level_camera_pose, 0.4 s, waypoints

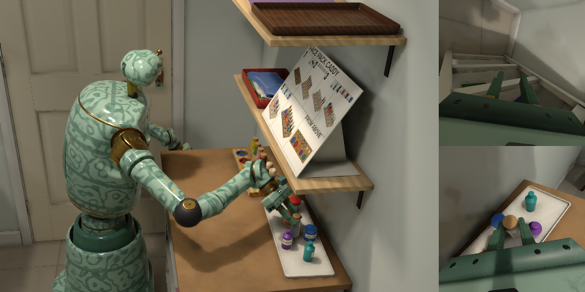R 297 1023 1372, 66 62 -42, -55 2 -84, 29. L -82 1273 2098, 56 83 9, 81 -57 13, 35. Base. Camera 1896, 2 48 88, 100 -4 0
R574756593566562458445502416029 L479818774556583509581443513035 B500500500

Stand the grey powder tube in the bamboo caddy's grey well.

R556751605576562479473501404019
